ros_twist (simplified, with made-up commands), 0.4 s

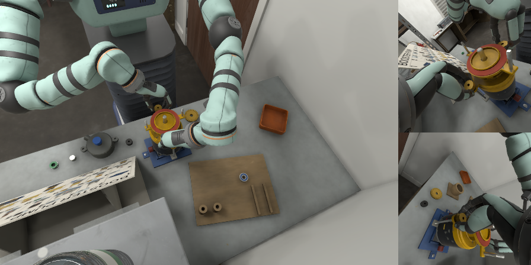R 426 -21 171, 18 -6 -98, 32 95 0, 16, tips 13 25 104, 20 54 106, 5 54 105. L 557 -20 172, -18 5 -98, 26 97 0, 16, tips 11 -24 105, 21 -54 106, 6 -52 105. Base. Camera 803 -100 760, -38 25 -89, 40 91 8

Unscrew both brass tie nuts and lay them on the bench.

right_twist: {linear: {x: 0.001, y: 0.000, z: 0.003}, angular: {x: -0.01, y: 0.00, z: 1.40}}
right_gripper: {position: 0.001}
right_thumb: {thumb_x: 0.000, thumb_y: 0.000, thumb_z: 0.000}
right_index: {index_x: 0.000, index_y: 0.000, index_z: 0.000}
right_middle: {middle_x: 0.000, middle_y: 0.000, middle_z: 0.000}
left_twist: {linear: {x: -0.002, y: 0.003, z: 0.004}, angular: {x: 0.00, y: 0.01, z: 1.32}}
left_gripper: {position: 0.000}
left_thumb: {thumb_x: 0.005, thumb_y: -0.014, thumb_z: -0.007}
left_index: {index_x: -0.001, index_y: 0.007, index_z: -0.004}
left_middle: {middle_x: -0.001, middle_y: 0.003, middle_z: -0.001}
cmd_vel: {linear: {x: 0.000, y: 0.000}, angular: {z: 0.000}}
